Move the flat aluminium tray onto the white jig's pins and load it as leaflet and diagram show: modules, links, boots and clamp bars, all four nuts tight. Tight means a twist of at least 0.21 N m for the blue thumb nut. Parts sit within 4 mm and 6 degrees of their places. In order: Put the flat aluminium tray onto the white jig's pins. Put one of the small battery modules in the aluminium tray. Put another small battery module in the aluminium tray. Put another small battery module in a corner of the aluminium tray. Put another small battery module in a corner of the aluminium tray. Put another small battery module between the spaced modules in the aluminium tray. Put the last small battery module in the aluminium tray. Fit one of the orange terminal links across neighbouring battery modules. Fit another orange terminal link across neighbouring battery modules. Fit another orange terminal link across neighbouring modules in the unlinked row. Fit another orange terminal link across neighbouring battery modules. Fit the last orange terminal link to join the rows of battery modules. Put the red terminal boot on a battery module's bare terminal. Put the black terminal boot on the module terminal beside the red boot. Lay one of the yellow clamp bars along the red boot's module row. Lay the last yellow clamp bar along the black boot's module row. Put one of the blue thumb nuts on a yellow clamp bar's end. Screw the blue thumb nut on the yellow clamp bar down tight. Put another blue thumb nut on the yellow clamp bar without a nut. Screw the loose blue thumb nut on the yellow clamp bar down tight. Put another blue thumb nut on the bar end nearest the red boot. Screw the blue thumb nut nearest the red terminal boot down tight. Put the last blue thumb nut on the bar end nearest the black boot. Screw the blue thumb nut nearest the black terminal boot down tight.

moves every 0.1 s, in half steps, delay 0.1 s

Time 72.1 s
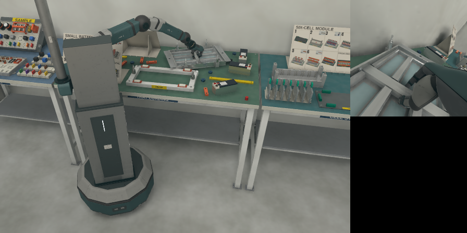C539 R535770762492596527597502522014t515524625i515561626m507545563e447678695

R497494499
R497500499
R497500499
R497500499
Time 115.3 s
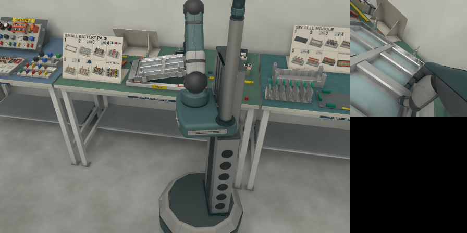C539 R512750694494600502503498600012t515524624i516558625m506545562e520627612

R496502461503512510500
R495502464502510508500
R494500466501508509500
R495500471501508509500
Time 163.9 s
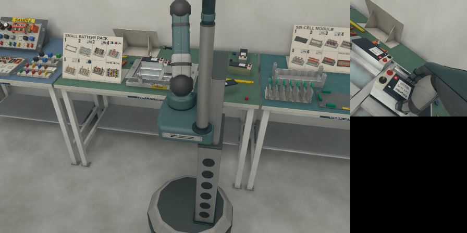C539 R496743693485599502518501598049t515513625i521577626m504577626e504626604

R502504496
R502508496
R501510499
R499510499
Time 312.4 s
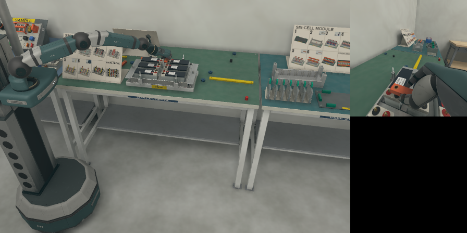C539 R482741703514578560598497480008t516530624i515561625m507545564e371678636

R501510499
R500512500
R500514500
R500516500
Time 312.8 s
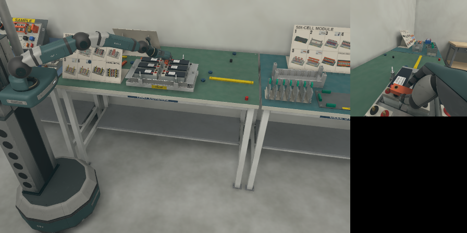C539 R483744703515578561598496480008t516530624i515561625m507545564e371679636

R499518499
R499514499t501509498
Rt500510498i501491498m500500499
Rt500512497i502489497
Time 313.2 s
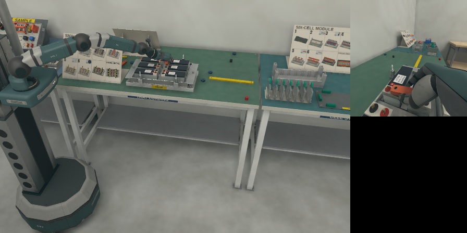C539 R483745703516577561598496480008t517530624i515561626m507545564e371680636

Rt500513496i502487496
Ri502486495
R501498499t500508498i501491497
R503496497t499505499i501494498
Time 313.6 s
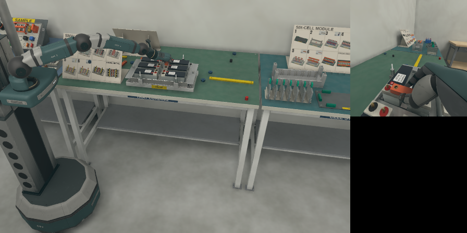C539 R483746703515578561598496480007t516531624i515561626m507545563e371681636

R503498500m500500501
R500498503
R497498503500500500500t500507498
R496498501m500500501
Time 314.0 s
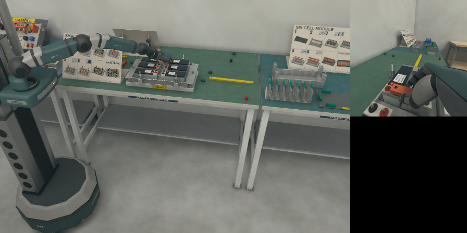C539 R483746704515578561598497480008t516530624i515562625m507545564e371682636

R496498499i501493498
R496500496i501492498
hold
R499500496t500508498i501489497m500500499
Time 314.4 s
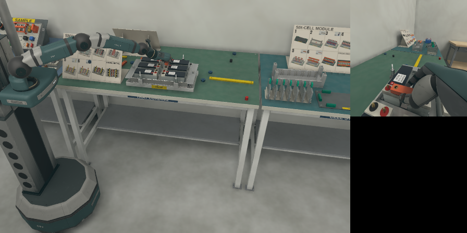C539 R482746703515578561598496480007t516531624i515563626m507545565e371680636

R500500494t500509498i502487497
R503500494t500511497i502486496
R503500497t500512496i502485495m500500499
R503500500t500513496
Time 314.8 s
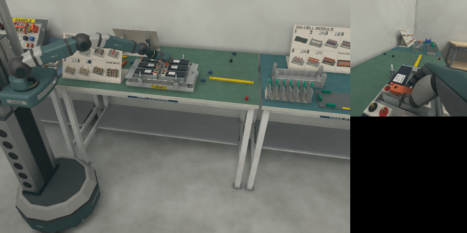C539 R483746703515578561598496480007t516531624i515561626m507545563e371681636

R500502500i502487496
R497502500t500508498i502492498
Rt500505499i501495499
Rm500500501
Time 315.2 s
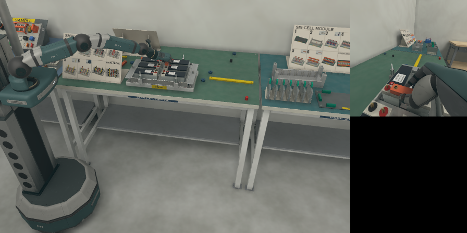C539 R483746703515578561598497480008t516530624i516562626m507545563e371681636

Rm500500502
hold
Rt500504499i500496499
Rt500501500i500499500m500500499
Rt500499500i500501500
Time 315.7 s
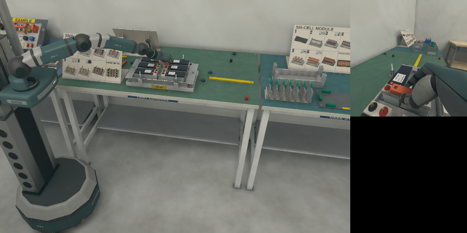C539 R483747703515578561598497480008t516530624i516562626m507544565e371681636

Rt500497500i500503500
Rt500495500i500505500
Rt500494500i500507499m500499505
Rt500498500i500504499m500500505
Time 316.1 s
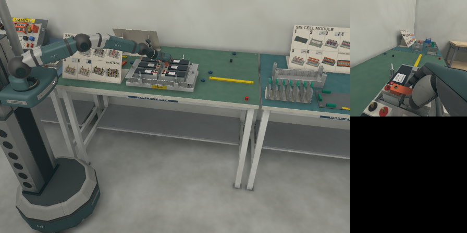C539 R483747703515578561598497480013t516527624i515565626m507544564e371681636

Rm499500506
R500496500t500499500i500502500m499500506
R500478500m500500502
R500456500m500500502
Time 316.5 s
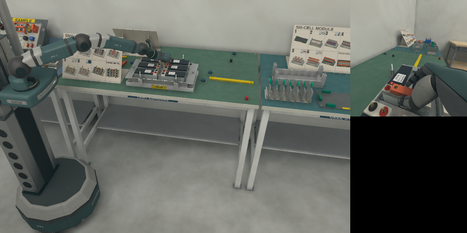C539 R483746703515578561598497480018t516524624i516570625m506544571e371680636

R499442499m500500502
R499436499m500500502
R500446500m500500502
R500460500
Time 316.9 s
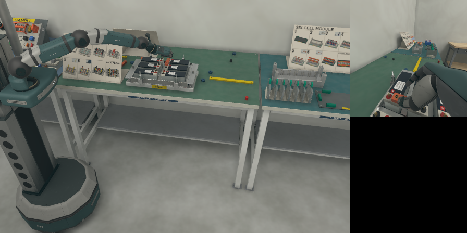C539 R482735703515578561598496480019t515523624i516571625m506544573e370674635

R500480500
R500494500
hold
hold
B503500500
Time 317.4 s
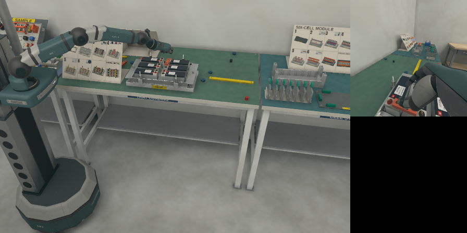C539 R483730703515578561598497480019t515523624i516571625m506543574e369672635

B511500503
B522500506
B534500510
B544501513
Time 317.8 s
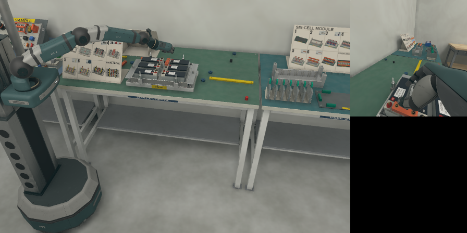C539 R486729704515578561598496480019t515523624i516571625m506543574e374672635

B552501515
B558501515
B563501516
B564501517
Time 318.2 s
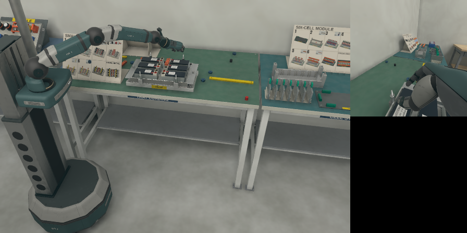C539 R506730710512578562599497485019t515523624i516571625m506543574e400672635

B564501517
B562501517
B557501516
B550501513
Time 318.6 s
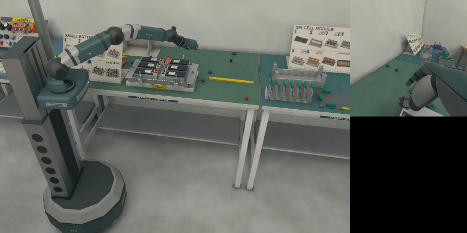C539 R528730717509578562599497491019t515523624i516571625m506543574e425672637

B541501510
B531500508
B519500504
B508500502
